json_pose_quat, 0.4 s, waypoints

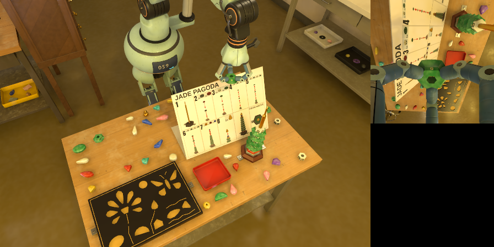R 555 61 360, 1 0 -100, 91 -41 1, 27, tips 0 -23 132, 19 10 132, -19 10 132. Base. Camera 1124 -396 1029, -55 26 -79, 45 90 -2
{"arm": {"position": [0.555, 0.061, 0.360], "rotation": [0.004, 0.841, 0.542, 0.005], "gripper": 0.027, "thumb": [0.000, -0.023, 0.132], "index": [0.019, 0.010, 0.132], "middle": [-0.019, 0.010, 0.132]}, "base": [0.000, 0.000, 0.000]}

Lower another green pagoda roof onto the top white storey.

{"arm": {"position": [0.556, 0.060, 0.360], "rotation": [0.004, 0.841, 0.542, 0.004], "gripper": 0.013, "thumb": [0.000, -0.019, 0.131], "index": [0.013, 0.007, 0.129], "middle": [-0.013, 0.007, 0.128]}, "base": [0.072, 0.054, 0.005]}
